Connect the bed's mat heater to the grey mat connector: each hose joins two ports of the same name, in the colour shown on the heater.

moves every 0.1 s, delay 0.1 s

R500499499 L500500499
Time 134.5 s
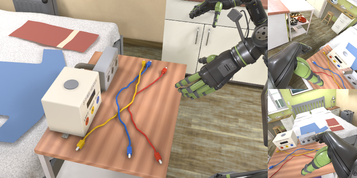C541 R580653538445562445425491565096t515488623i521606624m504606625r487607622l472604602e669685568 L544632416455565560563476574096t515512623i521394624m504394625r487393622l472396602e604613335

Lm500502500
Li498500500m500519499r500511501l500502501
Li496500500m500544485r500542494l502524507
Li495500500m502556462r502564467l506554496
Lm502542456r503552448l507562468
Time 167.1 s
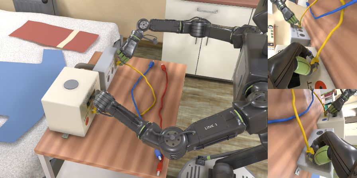C541 R488729562445583509482500402005t519534623i516561625m506545562r490543556l478542551e588690584 L465730475452586518466501406003t522464624i516437626m506455563r490457556l478459551e533690398

R495501503 L492501498500497502500
R496501502501503501500e505497505 L494501498500496502500
R498501502e505497505 L495500498
R498501502500503501500e504497504 L495500498
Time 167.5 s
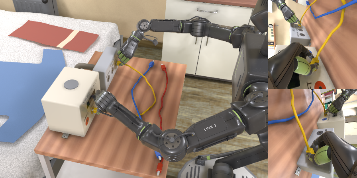C541 R488729562445583511481500402005t519534624i516561625m506545562r490543556l478542551e589690586 L466730475451585517468500405003t521465624i516437626m506455563r490457556l478459551e534690396

Re501500501 L494500498500498501500
hold
L494500498
hold
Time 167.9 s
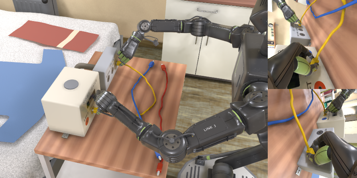C541 R488729562445583511479499402005t518534624i516561625m506545562r490543556l478542551e590690587 L466730475451585517469500405004t521465624i516437626m506455563r490457556l478459551e534690395

L496500497
L497501495
L497501495
L496500495
L495500495
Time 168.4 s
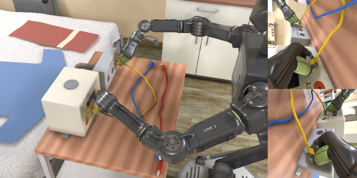C541 R488729562445583511479499402005t518534623i516561625m506545562r490543556l478542551e591690587 L466730475450585517469501405004t520465624i516437626m506455563r490457556l478459551e534690394

L493500495500500500500
L492500495t502466483
L492500495500500501500
L491500495
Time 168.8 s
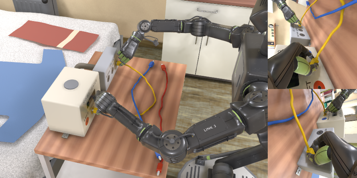C541 R488729562445583511479499402005t518534623i516561625m506545562r490543556l478542551e591690587 L466730475451585518468501405004t520465624i516437626m506455563r490457556l478459551e534691395

L490500495
L489500494
L488500494t500467483i507538480
hold
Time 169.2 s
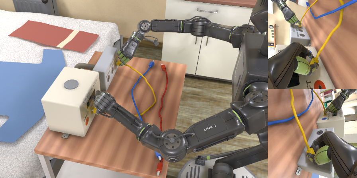C541 R489729562445583511479499402005t518534623i516561625m506545562r490543556l478542551e591690587 L465730474452586519466501406003t520464624i516436626m506455563r490457556l478459551e534691396

L489500495
L491500496
L494500496
L496500497
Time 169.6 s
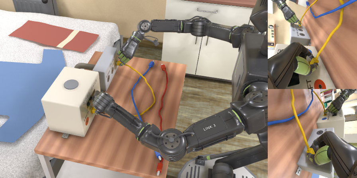C541 R489729562445583511479499402005t518534623i516561625m506545562r490543556l478542551e591690587 L465730474452585519466501406003t519464624i516436626m506455563r490457556l478459551e534691396

L497500497500497501500
Rt504534483i507466482 L497499497
L497499497
hold
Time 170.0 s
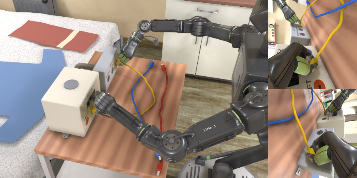C541 R488729562445583511479499402005t518534623i516561625m506545562r490543556l478542551e591690587 L465730474451585518468501405003t518464624i516436626m506455563r490457556l478459551e534691395

hold
R500499502t502520492i504480492
R502499502t500502500i500498500
Rt500498500i499502500
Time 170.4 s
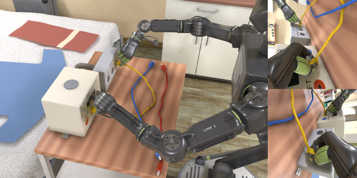C541 R489729562445583511479499402005t518533624i516562625m506545562r490543556l478542551e591690587 L465730474451585518468501405003t518464624i516437626m506455563r490457556l478459551e534691395

Rt500496500i499503500
R501499500501500500500t500490500i500508500m500500502r500499502l500499501
Rt499489500i500510499m500499505r500498504l501498503 Lt503467483
R505500498t498492500m500499506r500497505l501498505
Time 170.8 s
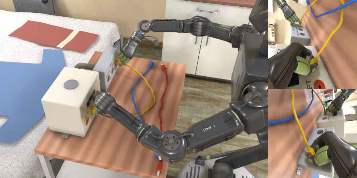C541 R489729562445583512479500402012t518529624i516567626m506545563r490543556l478542551e592690587 L465730474451585518468501405003t518464624i516437626m506455563r490457556l478459551e534691395

R510500497500499499500i499502500m500500506r500499506l500500504
R511500498500498499500m500500506l500499503
R509500498m500499505r500501503l500500502
R505500498t499500501m500499504r500500502
